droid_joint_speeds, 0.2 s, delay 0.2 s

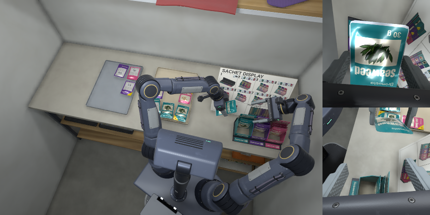R joints 4 40 6 65 22 96 58, 507 -118 259, -33 69 -64, 84 53 14, 89. L joints 8 27 36 100 -19 47 -25, 472 26 218, 18 -44 -88, 86 51 -8, 79. Torso joints 533. Base. Camera -139 -43 1305, 34 30 -89, 57 -82 -5

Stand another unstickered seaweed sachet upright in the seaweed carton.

[-0.01, 0.01, 0.00, 0.03, 0.12, -0.02, 0.20, 0.19, -0.09, 0.04, 0.00, -0.02, -0.07, -0.04, 0.01, 0.33, 0.000, 0.000, 0.000, 0.00]
